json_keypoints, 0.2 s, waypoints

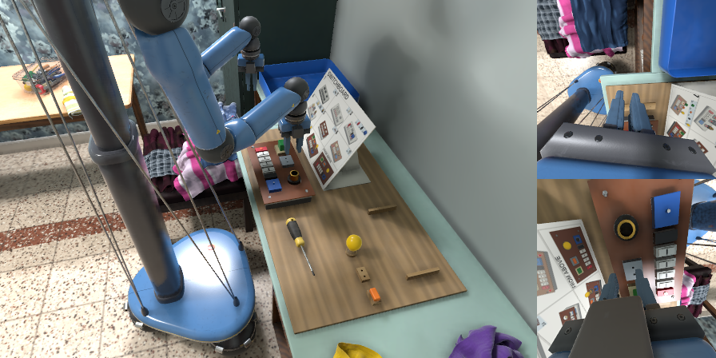R 418 6 929, 0 1 -100, -100 1 0, 31. L 349 338 993, 0 0 -100, 97 -26 0, 13. Base. Camera 111 -872 1681, 18 70 -69, 97 -24 0
{"right": {"points": [417.2, 4.6, 1049.5, 443.3, 5.5, 929.6, 392.0, 6.1, 929.4]}, "left": {"points": [349.6, 338.2, 1113.1, 365.3, 333.8, 993.0, 333.0, 342.4, 993.1]}, "base": [0.0, 0.0, 0.000]}

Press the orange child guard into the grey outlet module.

{"right": {"points": [425.5, -48.0, 1046.2, 451.7, -47.9, 926.3, 400.4, -47.3, 926.1]}, "left": {"points": [349.4, 338.2, 1113.1, 365.1, 333.9, 993.0, 332.8, 342.5, 993.1]}}
